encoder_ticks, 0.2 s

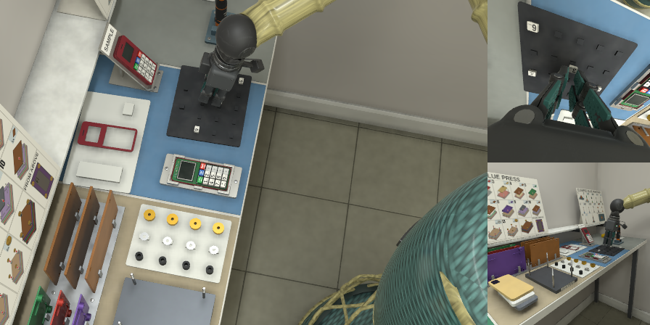R joints 101 32 68 107 89 61 -142, 731 -14 852, 14 15 -98, -59 80 4, 13. Torso joints 609. Base. Camera 158 548 2245, 26 -32 -91, -70 -71 5
3194,2416,2816,3262,3056,2738,431,13,609,0,0,2048

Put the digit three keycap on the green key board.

3191,2401,2833,3306,3049,2705,497,7,609,0,0,2048
